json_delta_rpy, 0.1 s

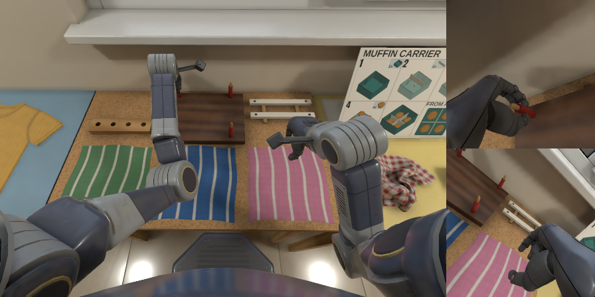R 371 -178 154, 0 0 -100, 100 -1 0, 23, tips 15 20 125, 15 74 125, 6 44 74, -10 40 66, -21 39 60. L 673 172 67, 6 1 -100, -97 -24 -6, 8, tips 15 -36 123, 24 -59 125, 6 -58 124, -10 -43 56, -22 -42 51. Base. Head 0 60. Camera 99 0 623, 50 0 -87, 0 -100 0

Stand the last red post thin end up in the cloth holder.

{"right": {"position": {"x": 17.7, "y": -2.9, "z": -3.4}, "rotation": {"roll": 0.1, "pitch": -0.4, "yaw": 0.0}, "grip": 0.25}, "left": {"position": {"x": 0.0, "y": -0.6, "z": -1.0}, "grip": 0.09, "thumb": {"thumb_x": 0.0, "thumb_y": 2.1, "thumb_z": 0.0}, "index": {"index_x": 0.0, "index_y": -2.3, "index_z": 0.2}, "middle": {"middle_x": 0.0, "middle_y": -1.1, "middle_z": 0.1}}}
